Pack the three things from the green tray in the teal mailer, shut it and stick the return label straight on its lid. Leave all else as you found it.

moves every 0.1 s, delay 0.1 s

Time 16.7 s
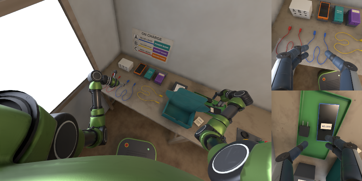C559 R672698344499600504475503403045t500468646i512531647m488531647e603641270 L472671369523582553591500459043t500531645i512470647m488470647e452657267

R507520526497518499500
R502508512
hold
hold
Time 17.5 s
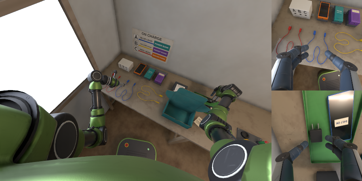C559 R675705353500600500455500410045t500468646i512531647m488531647e606636277 L472671369523582553591500459043t500531645i512470647m488470647e452657267

R504524497
R502520498
R498512495
R495506492
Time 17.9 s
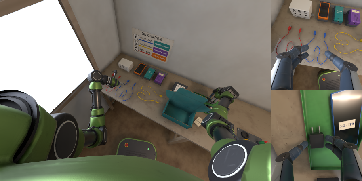C559 R676713352500600500455500411045t500468646i512531647m488531647e608634278 L472671369523582553591500459043t500531645i512470647m488470647e452657266

R494501490
R494500490
R496502493
R498505496t500502500
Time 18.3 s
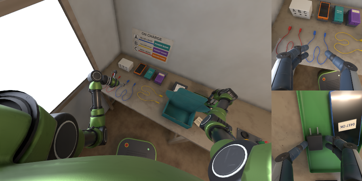C559 R675714350500600500455500411047t500467646i512531647m488531647e606637275 L472671369523582553591500459043t500531645i512470647m488470647e452657266

R499506498
R499507498
Rt500500501i500495500m500495500
R498507497t500499501i500494500
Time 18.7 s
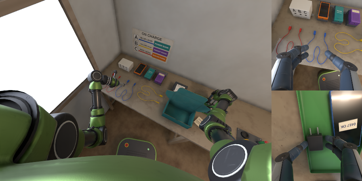C559 R675714350501600501455502411046t500468645i512531647m488531647e606637275 L472671369524582553591500459043t500531645i512470647m488470647e452657267

Ri500494500m500494500
Ri500494500m500494500
Ri500494500m500494500
Ri500494500m500494500
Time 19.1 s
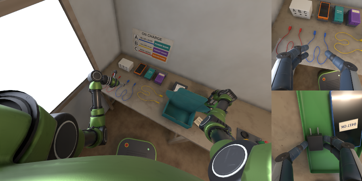C559 R675714350501600502455502411039t500468645i512523647m488524647e606638275 L473671369524582553591500459043t500531645i512470647m488470647e453657267

Rt500501500i500498499m500499499
Rt500506499i500496498m500496498
Rt500512497i500492497m500493497
Rt500515497i500490497m500490497
Ri500490497
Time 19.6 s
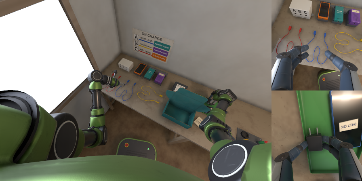C559 R675714350502600502455502411036t500468644i512521646m488521646e606637275 L472671369523582553591500459043t500531645i512470647m488470647e452657267

R498506496
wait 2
R498499496
R498490495
R497476488498498501500
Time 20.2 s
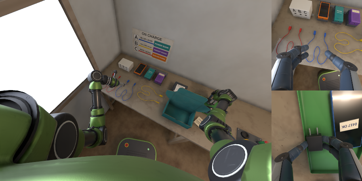C559 R675714350501600501455502411035t500469644i512521646m488521646e606637275 L472671369523582553591500459043t500531645i512470647m488470647e452657267

R497463480499495500500
R494457467499493500500
R490458457499491501500
R486461451499491501500
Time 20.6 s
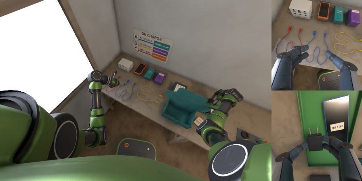C559 R673702341501600500461500408035t500469645i512521646m488521646e600644266 L472671368523582553591500459043t500531645i512470647m488470647e452657266

R483465449499491501500
R479468448499491501500
R475470448499491501500
R469473449499491501500
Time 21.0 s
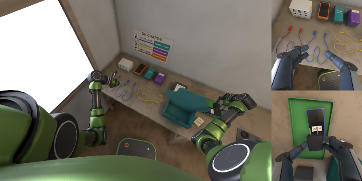C559 R667690324500600499471500404035t500469645i512521646m488521646e592651255 L472671369523582553591500459043t500531645i512470647m488470647e452657267

R464475451500491501500
R459478455500491501500
R454481459499491501500
R448485465499491501500
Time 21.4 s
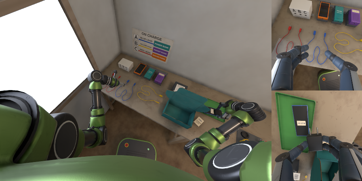C559 R657683309500600500480500402035t500469645i512521646m488521646e584655248 L472671369523582553591500459043t500531645i512470647m488470647e452657267

R444488471499491501500
R440492480499491501500
R437495489500491501500
R436499498500491501500
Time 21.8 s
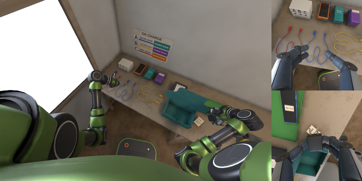C559 R638678298500600499491499400035t500469645i512521646m488521646e570658239 L472671369523582553591500459043t500531645i512470647m488470647e452657267

R436502506500491501500
R438504514500491500500
R441507521500491500500
R444509527501491501500
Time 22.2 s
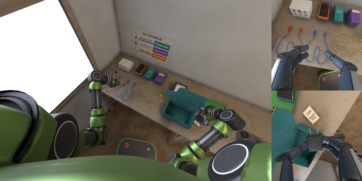C559 R616678300500600499502499400035t500469645i512521646m488521646e558658230 L472671369523582553591500459043t500531645i512470647m488470647e452657267

R447512531501491501500
R450515535501491501500
R453518538501490500500
R459526539501489500500
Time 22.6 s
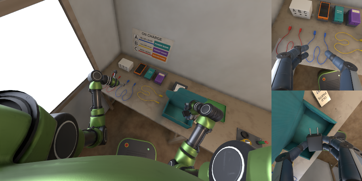C559 R595683312501600499515499401035t500469645i512521646m488521646e558658225 L472671369523582553591500459043t500531645i512470647m488470647e452657267

R467531535501488500500
R479525523501491501500
hold
hold
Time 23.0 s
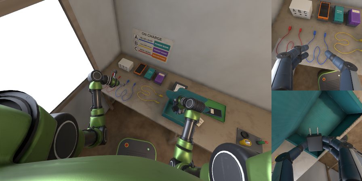C559 R584692322501600499526499403035t500469645i512521646m488521646e560658227 L472671369523582552591500459043t500531645i512470647m488470647e452657267

R500500500
R500500500501500500500
hold
hold
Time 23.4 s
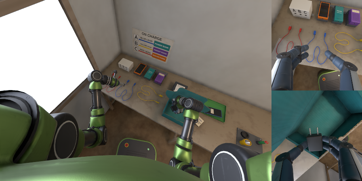C559 R584693323501600500527500404035t500469645i512521646m488521646e560658227 L472671369523582553591500459043t500531645i512470647m488470647e452657267

R501512499
R502525499
R502536499
R501539499
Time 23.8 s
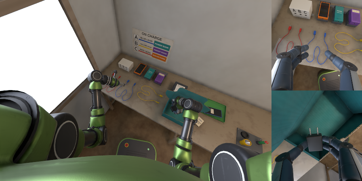C559 R584697323501600500527500404035t500469645i512521646m488521646e560658226 L472671369523582552591500459043t500531645i512470647m488470647e452657267

R500538499
R500534500
R500526500
R500518499t500510498i500492498m500492498
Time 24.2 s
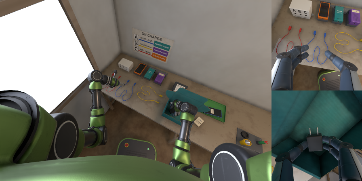C559 R584712323500600500527500404035t500469645i512521646m488521646e560658225 L472671369523582553591500459043t500531645i512470647m488470647e452657267

R500509499t500503499i500497499m500497499
Rt500499500i500501500m500501500
Rt500498500i500502500m500502500
Rt500497500i500503500m500503500
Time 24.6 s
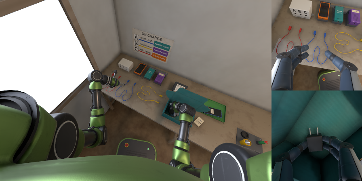C559 R584715323501600500527500404037t500468644i512522647m488522646e560658225 L472671369523582553591500459043t500531645i512470647m488470647e452657267

Rt500497500i500503500m500504500
Ri500503500m500503500
Rt500500501i500507500m500506500
Rt500502501
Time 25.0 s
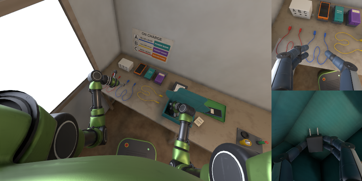C559 R584715323501600500527500404044t500465645i512526647m488526647e560658225 L472671369523582553591500459043t500531645i512470647m488470647e452657267

Rm500504500
Rt500502500
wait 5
R501500499
hold
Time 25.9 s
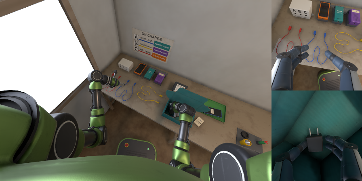C559 R584715323501600500527500404047t500467645i512531647m488531647e560658225 L472671369523582553591500459043t500531645i512470647m488470647e452657267

hold
hold
R500480499
R500462498501499500500t500496500i500504500m500505500
R504451492501497500500t500493500i500508500m500508500
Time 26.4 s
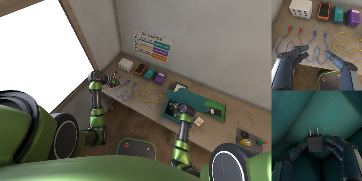C559 R584712323501600500527500404047t500467645i512531647m488531647e559658225 L472671369523582553591500459043t500531645i512470647m488470647e452657267

R510454484501495499500i500507500
R521462472502492498500
R532471462503490498500t500498500
R542477458502489498500
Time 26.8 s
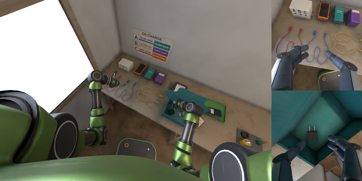C559 R588698319502600502533502405060t500461645i512538647m488538647e558658223 L472671369523582553591500459043t500531645i512470647m488470647e452657267

R548481460502489498500
R553484467501490497500
R558488473500491497500
R561496482500491497500
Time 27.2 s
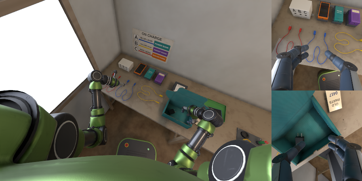C559 R604690305504600506545504411062t500460645i512539647m488539647e554657224 L472671369524582553591500459043t500531645i512470647m488470647e452657267

R563504489499491497500
R561516498499491497500
R556527504499492497500
R545540507499493497500
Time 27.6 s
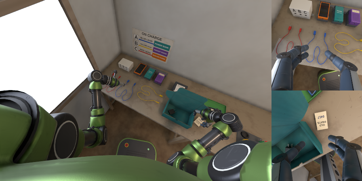C559 R628692301506600507556502417062t500460645i512539647m488539647e567658237 L472671369523582553591500459043t500531645i512470647m488470647e452657267

R532546508500494497500
R518535505
R507518502
R501504500500500499500
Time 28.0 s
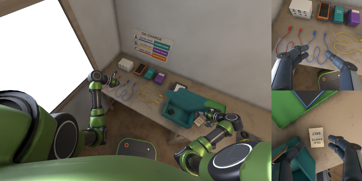C559 R639706304508599507561501421062t500460645i512539647m488539647e572658240 L472671369523582553591500459043t500531645i512470647m488470647e452657267

hold
hold
hold
hold
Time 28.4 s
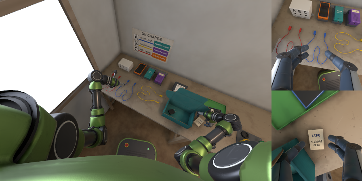C559 R639707304509599507561500421062t500460645i512539647m488539647e572658240 L472671369523582553591500459043t500531645i512470647m488470647e452657267

R499511499
R498521499500499500500
R498526499
R499522500
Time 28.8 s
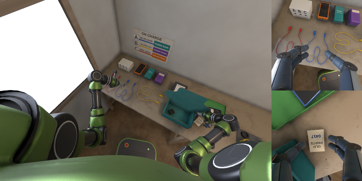C559 R639711304508599507561500421062t500460645i512539647m488539647e572658240 L472671369523582553591500459043t500531645i512470647m488470647e452657267

R500515500
R500509499
R499504499
R499503499
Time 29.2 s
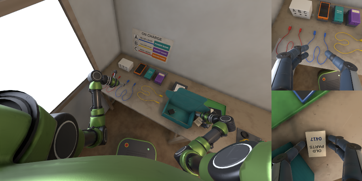C559 R639716304509599506561500421061t500460645i512539647m488538646e572658240 L472671369523582553591500459043t500531645i512470647m488470647e452657267

hold
Rt500504500i500496500m500496501
Rt500505500i500495500m500495501
Rt500505500i500495500
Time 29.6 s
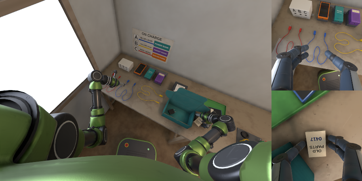C559 R639716304509599506561499421059t500462645i512537647m488538646e572658240 L472671369523582553591500459043t500531645i512470647m488470647e452657267

Rt500505500i500495500
Rt500505500i500495500
Rt500505500i500495500m500495500
Rt500501500i500499500m500500501
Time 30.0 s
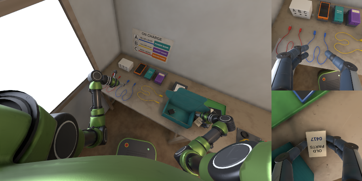C559 R639716304509599506562499421051t500467645i512532647m488538646e572658241 L472671369523582553591500459043t500531645i512470647m488470647e452657267

Rt500505499i500496499m500495500
Rt500510498i500491498m500491499
Rt500514496i500488497m500487498
Rt500512497
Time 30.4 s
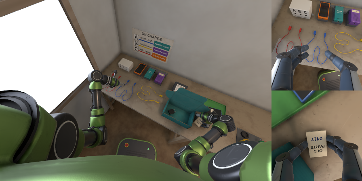C559 R639716304509599506562499421047t500470645i512532647m488536646e572658241 L472671369523582553591500459043t500531645i512470647m488470647e452657267

Rt500513497i500485497m500491500
Ri500484497
hold
hold
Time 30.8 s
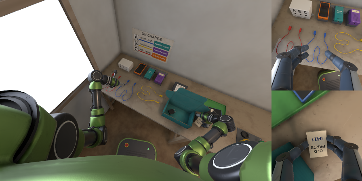C559 R639716304509599506562499421045t500471645i512532647m488533646e572658241 L472671369523582553591500459043t500531645i512470647m488470647e452657267

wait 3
R499496499
R499487499
R498472499
R495459497
R488451494
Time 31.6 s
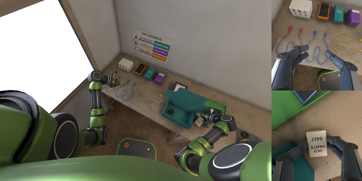C559 R638711304509599507561500421044t500470645i512531647m488532646e571658240 L472671369523582552591500459043t500531645i512470647m488470647e452657267

R480448491500501500500
R470450488500503500500
R463455486499504500500
R454467488499505500500
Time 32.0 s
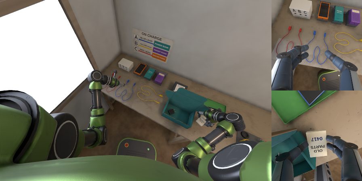C559 R633695302509599507560500420044t500470645i512531647m488532646e568658238 L472671369523582553591500459043t500531645i512470647m488470647e452657267

R449479494500505501500
R449495508500506501500
R454509522501506501500
R460518535501505501500
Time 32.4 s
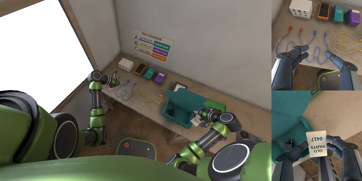C559 R614687301510599505554499416044t500470645i512531647m488532646e556658228 L472671369523582553591500459043t500531645i512470647m488470647e452657267

R467521538
R478515529
hold
hold
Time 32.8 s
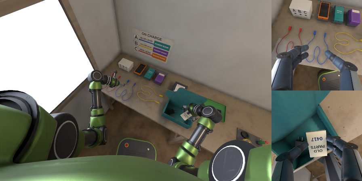C559 R603693312509599505551500414044t500470645i512531647m488532646e557658227 L472671369523582552591500459043t500531645i512470647m488470647e452657267

hold
hold
R500513501
R499526503500499500500
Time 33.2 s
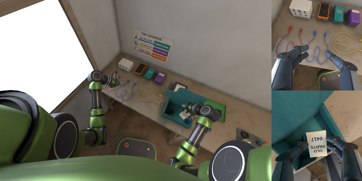C559 R603693313509599506551500414044t500470645i512531647m488532646e557658227 L472671369523582553591500459043t500531645i512470647m488470647e452657267

R499537503
R499540501
R499539499
R500536499
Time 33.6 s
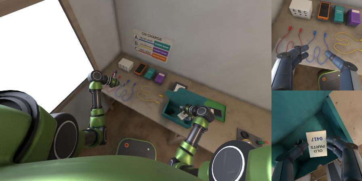C559 R602706314509599505552500415044t500470645i512531647m488532646e557658226 L472671369523582552591500459043t500531645i512470647m488470647e452657267

R500528499
R500519499t500510498i500488498m500495499
R500510499t500503500i500496500m500498500
Rt500499500i500501500m500501500
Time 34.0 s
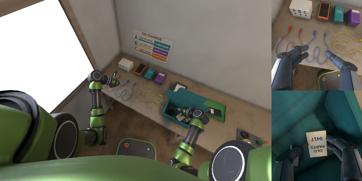C559 R603715314509599506552500415045t500470645i512532647m488532646e556658225 L472671369523582553591500459043t500531645i512470647m488470647e452657267

Rt500498500i500502500m500502501
Rt500497500i500503500m500504501
Rt500497500i500504500m500505501
Rm500506501
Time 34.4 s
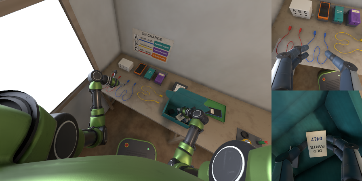C559 R603716314509599505552500415049t500467645i512534647m488533646e557658226 L473671369524582553591500459043t500531645i512470647m488470647e452657267

Rm500506501
Rm500507501
Rm500508501
Rm500509501
Rm500509501
Rm500510501
Rm500510501
hold
Rm500509501
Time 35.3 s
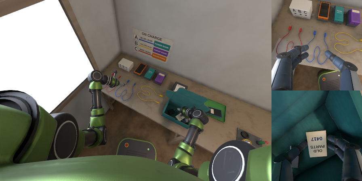C559 R603716314509599506552500415055t500465645i512537647m488537646e557658226 L473671369524582553591500459043t500531645i512470647m488470647e452657267

R500499498
R500484498
R500466497t500495500i500503500m500510501
R503454495501504501500t500489500i500508500m500506500
R508454491501507501500m500501500
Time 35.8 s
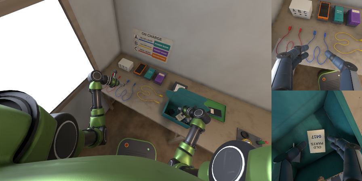C559 R602709314509599506552500415063t500463645i512538647m488547647e556658225 L472671369523582552591500459043t500531645i512470647m488470647e452657267

R520463480501512503500m500498499
R533472470501515504500
R543479464501516504500m500498500
R548481464501515503500
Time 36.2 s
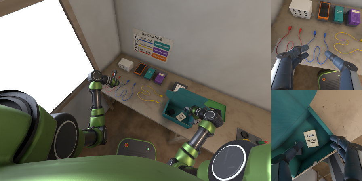C559 R611696306506600506539503408073t500454645i512544647m488546646e555658226 L472671369524582553591500459043t500531645i512470647m488470647e452657267

R552481468500514503500
R554480474500514503500
R557481484499514502500
R559483494499514502500
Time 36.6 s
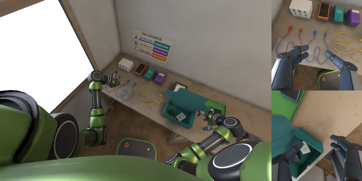C559 R629689296503600507522506403073t500454645i512544647m488545647e558658232 L472671369524582553591500459043t500531645i512470647m488470647e452657267

R560487506499514502500
R558492516499514502500
R555498526499514501500
R550504533498514501500
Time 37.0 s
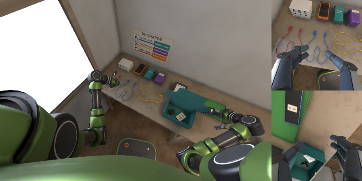C559 R649686299501600505504505400073t500454645i512544647m488545647e574657240 L472671369523582553591500459043t500531645i512470647m488470647e452657267

R545510539499513500500
R540516542499512500500
R536523544499512500500
R532529543499512500500
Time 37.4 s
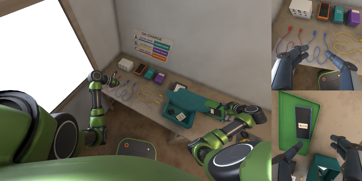C559 R667691315499600502486502401073t500454645i512544647m488545647e592652252 L472671369523582553591500459043t500531645i512470647m488470647e452657267

R526538538499513499500
R520542531498513499500
R511532519499510499500
hold
